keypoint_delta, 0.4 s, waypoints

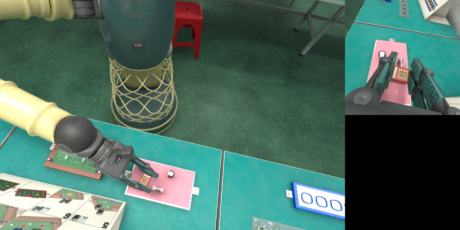R -34 547 90, 70 64 -32, -42 1 -91, 32. Camera 1429, 7 87 49, 100 -8 0

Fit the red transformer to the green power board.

R419500562462502419441502458
